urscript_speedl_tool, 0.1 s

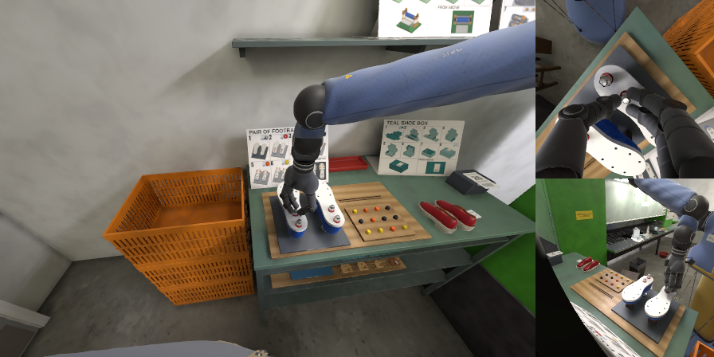R 101 482 418, 0 100 0, -74 0 68, 7, tips 0 -17 177, 15 12 179, -15 13 178. Base. Camera 639, 0 64 77, 100 0 0

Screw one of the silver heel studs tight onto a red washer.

speedl(in_tool([-0.004, -0.002, 0.003, 0.00, -0.01, -1.77]), a=5)
rq_move(225)
set_thumb([0.000, -0.040, -0.001])
set_index([0.000, 0.060, -0.002])
set_middle([0.000, 0.034, 0.000])
set_base([0.000, 0.000, 0.00])
